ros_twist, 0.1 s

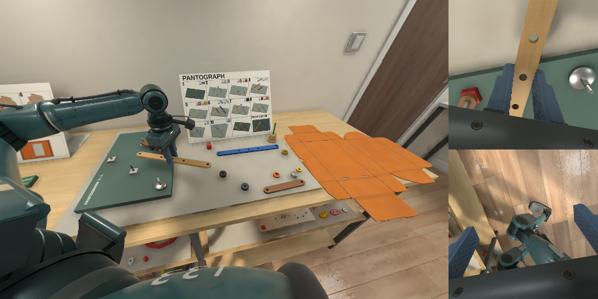R 248 -431 112, 0 0 -100, -84 -55 0, 110. L 392 356 78, 1 -1 -100, -98 -18 -1, 22. Base. Camera 108 34 427, 72 31 -63, 40 -92 0

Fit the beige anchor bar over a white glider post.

right_twist: {linear: {x: 0.000, y: 0.000, z: 0.000}, angular: {x: 0.00, y: 0.00, z: 0.00}}
right_gripper: {position: 0.110}
left_twist: {linear: {x: -0.121, y: 0.189, z: 0.021}, angular: {x: 0.06, y: 0.00, z: -0.40}}
left_gripper: {position: 0.012}
cmd_vel: {linear: {x: 0.000, y: 0.000}, angular: {z: 0.00}}
